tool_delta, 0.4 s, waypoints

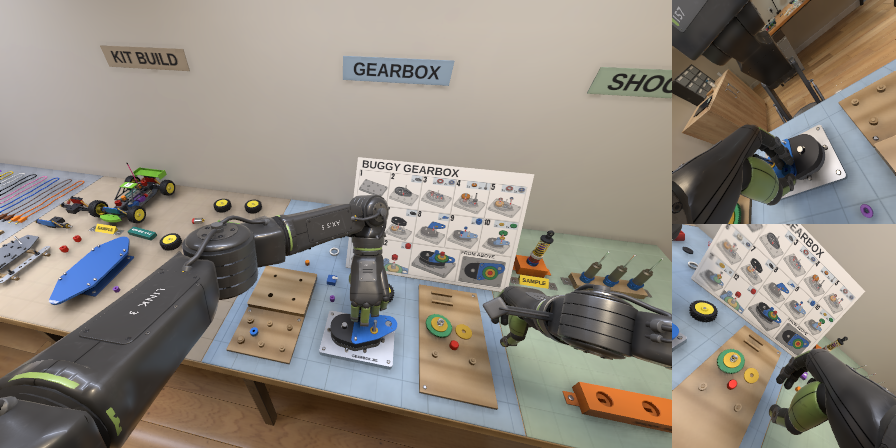R 316 512 290, 0 100 -1, 21 1 98, 30, tips 15 25 124, 24 69 126, 6 69 125, -10 40 66, -21 39 59. L 49 559 360, 2 100 1, 2 -1 100, 11, tips 15 -34 124, 23 -60 125, 6 -61 125, -10 -40 65, -21 -39 59. Base. Camera 626, 0 65 76, 100 0 0

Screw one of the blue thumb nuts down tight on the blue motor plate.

R499500500500500500501t500500500i500500500m500500500r500500500l500500500 L500501501500500592489t501486495i499507497m500508496r500500495l501499496 B500500500
